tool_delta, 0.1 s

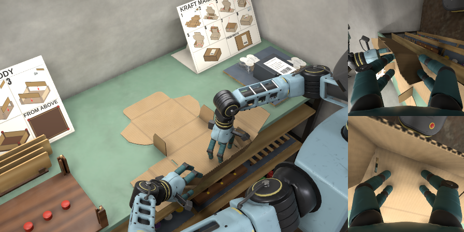R 163 991 873, 0 100 0, -50 0 -87, 60, tips 18 -38 131, 19 38 131, -19 38 131, -19 -38 131. L 51 944 708, 59 51 62, -39 86 -33, 50, tips 19 33 131, 19 -33 131, -19 -33 131, -19 33 131. Base. Camera 1808, 0 69 73, 100 0 0

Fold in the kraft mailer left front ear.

R501500508499500500503t500500500i500503501m500500500r500500501 L469491519500499500501t500500500i500500500r500500500 B500500500
